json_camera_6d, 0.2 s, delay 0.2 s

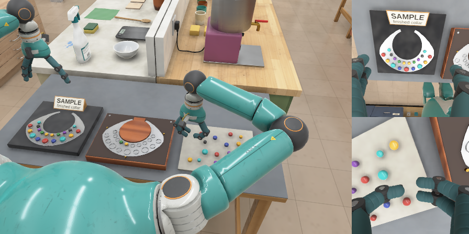R 55 68 953, -1 74 67, -88 -33 34, 16, tips 0 -17 130, 12 16 131, -12 16 130. L -457 -140 934, 0 74 67, 99 11 -11, 126, tips 0 75 145, 12 -74 147, -12 -74 147. Base. Camera 757, 0 -74 -67
{"right": {"position": [0.055, 0.068, 0.953], "rotation": [-0.472, 0.589, -0.656, -0.882, -0.326, 0.341], "gripper": 0.016, "thumb": [0.000, -0.017, 0.130], "index": [0.012, 0.016, 0.131], "middle": [-0.012, 0.016, 0.130]}, "left": {"position": [-0.457, -0.140, 0.934], "rotation": [0.153, -0.664, 0.732, 0.988, 0.105, -0.111], "gripper": 0.126, "thumb": [0.000, 0.075, 0.145], "index": [0.012, -0.074, 0.147], "middle": [-0.012, -0.074, 0.147]}, "base": [0.000, 0.000, 0.000]}

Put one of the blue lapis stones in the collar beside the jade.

{"right": {"position": [0.165, 0.087, 0.973], "rotation": [-0.629, 0.518, -0.580, -0.777, -0.428, 0.461], "gripper": 0.016, "thumb": [0.000, -0.018, 0.130], "index": [0.012, 0.016, 0.131], "middle": [-0.012, 0.016, 0.130]}, "left": {"position": [-0.456, -0.140, 0.934], "rotation": [0.153, -0.664, 0.732, 0.988, 0.106, -0.110], "gripper": 0.126, "thumb": [0.000, 0.075, 0.145], "index": [0.012, -0.074, 0.147], "middle": [-0.012, -0.074, 0.147]}, "base": [0.000, 0.000, 0.000]}
